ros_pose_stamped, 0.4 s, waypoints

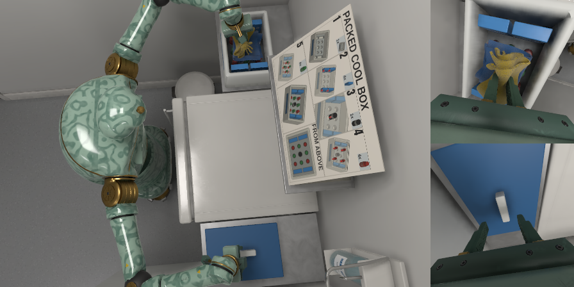R 551 -492 115, 34 0 -94, -4 100 -1, 60. L 615 356 164, 30 1 -95, -95 -4 -30, 17. Base. Camera 470 -306 1277, 1 21 -98, 100 -5 0
right_pose: {position: {x: 0.5507, y: -0.4925, z: 0.1150}, orientation: {x: -0.019, y: 0.985, z: -0.002, w: 0.174}}
right_gripper: {position: 0.0600}
left_pose: {position: {x: 0.6154, y: 0.3558, z: 0.1641}, orientation: {x: -0.713, y: 0.684, z: -0.106, w: 0.110}}
left_gripper: {position: 0.0170}
base: {forward: 0.0000, left: 0.0000, turn_left: 0.000}

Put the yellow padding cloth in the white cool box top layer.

right_pose: {position: {x: 0.5507, y: -0.4928, z: 0.1148}, orientation: {x: -0.020, y: 0.984, z: -0.003, w: 0.175}}
left_pose: {position: {x: 0.6354, y: 0.3568, z: 0.1501}, orientation: {x: -0.707, y: 0.683, z: -0.127, w: 0.132}}
left_gripper: {position: 0.0096}
